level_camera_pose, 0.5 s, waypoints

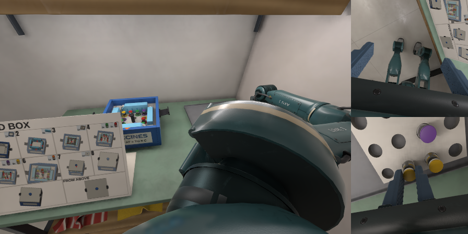R 379 457 488, 2 100 1, 100 -2 6, 19. L -430 122 52, 0 100 0, 51 0 86, 110. Base. Head -59 38. Camera 1311, 0 61 79, 100 0 0
R595614372502600501600498506019 L392530263500600500551500586110 B500500500 E500500

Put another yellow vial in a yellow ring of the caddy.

R585599373502600501600498506011
